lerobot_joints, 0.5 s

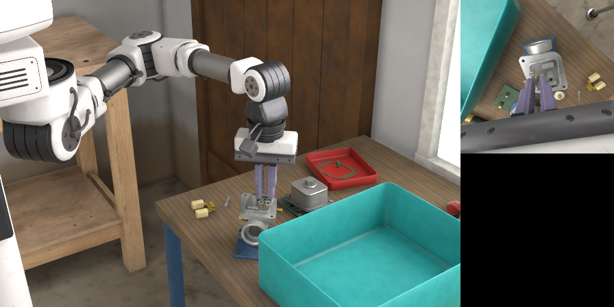R joints -43 92 83 125 84 95 49, 604 -132 127, -1 1 -100, -74 67 1, 10. Torso joints 622. Base. Camera 25 -997 758, 44 76 -47, 86 -52 -3
{"j1.pos": -42.6, "j2.pos": 91.6, "j3.pos": 82.9, "j4.pos": 125.5, "j5.pos": 84.2, "j6.pos": 95.2, "j7.pos": 49.0, "grip.pos": 9, "t1.pos": 621.9, "forward.pos": 0.0, "left.pos": 0.0, "turn_left.pos": 0.0}

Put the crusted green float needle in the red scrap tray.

{"j1.pos": -42.7, "j2.pos": 90.7, "j3.pos": 84.6, "j4.pos": 125.2, "j5.pos": 85.4, "j6.pos": 94.5, "j7.pos": 49.1, "grip.pos": 6, "t1.pos": 621.9, "forward.pos": 0.1, "left.pos": 0.0, "turn_left.pos": 0.0}
